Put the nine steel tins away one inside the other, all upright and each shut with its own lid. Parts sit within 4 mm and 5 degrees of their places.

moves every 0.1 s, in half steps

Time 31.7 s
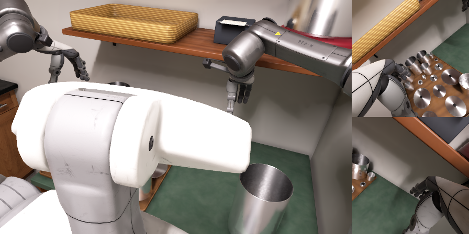C532 R549595423500600500543500590104t509490633i525612635m507613635r489613631e597544334 L424580422500600500457500410104t509510633i525388635m507387635r489387631e352577355

R501498496 L501498496
B499503497
B496511491
B492521482
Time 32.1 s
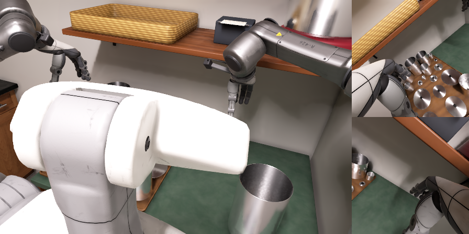C532 R550595422500600500545500589104t509490633i525612635m507613635r489613631e596544333 L425580423500600500455500411104t509510633i525388635m507387635r489387631e351577357

B488532472
B485542464
B483550457
B481556453
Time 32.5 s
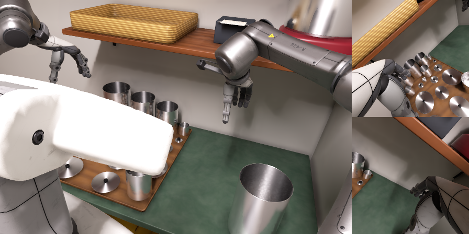C532 R546595416500600500554500584104t509490633i525612635m507613635r489613631e585544324 L422580431500600500446500416104t509510633i525388635m507387635r489387631e343577372

B480560449
B479562447
B480561447
B480559450
